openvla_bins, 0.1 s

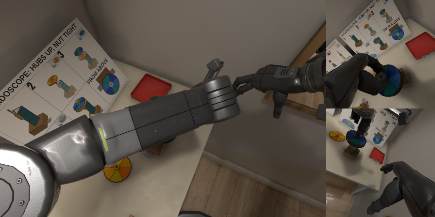R 239 -13 517, 1 49 87, -83 -49 28, 96, tips 15 -12 123, 23 106 124, 6 106 125, -10 41 66, -22 39 60. L -1 34 537, 1 48 88, 93 31 -18, 18, tips 15 -31 124, 24 -63 125, 7 -64 126, -10 -43 56, -22 -41 51. Base. Camera 691, -1 -49 -87

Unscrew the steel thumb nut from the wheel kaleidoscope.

128 128 129 128 128 128 255 128 128 128 128 128 128 128 128 128 128 128 128 128 128 128 128 127 129 129 112 97 6 128 128 128 128 128 128 128 130 128 128 128 128 128 128 128 128 128 128
